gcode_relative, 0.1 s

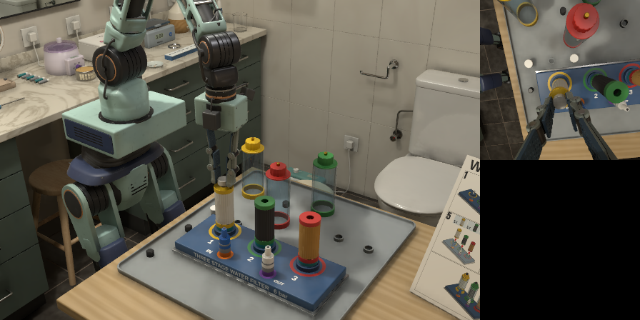R 464 -112 184, 0 -1 -100, 99 17 0, 24. Base. Camera 1167 -946 794, -55 70 -47, 79 61 -2

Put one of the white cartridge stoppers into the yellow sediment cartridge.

G91 G1 X-0.1 Y0.0 Z-3.9 A0.0 B0.0 C0.0 S14.9
